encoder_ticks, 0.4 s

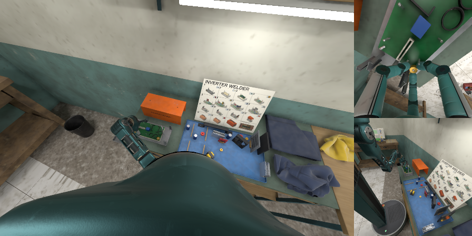R joints -56 19 91 -32 -79 -124, 394 360 39, 7 13 -99, -100 1 -7, 19, tips 0 -17 152, 16 9 152, -16 9 152. Torso joints 703. Base. Camera 98 14 764, 53 10 -84, 19 -98 0
1415,2261,3089,1682,1154,637,19,0,-17,152,16,9,152,-16,9,152,703,0,0,2048

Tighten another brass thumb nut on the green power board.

1389,2287,3046,1601,1075,779,0,0,-6,148,2,2,146,-3,1,146,703,0,0,2048
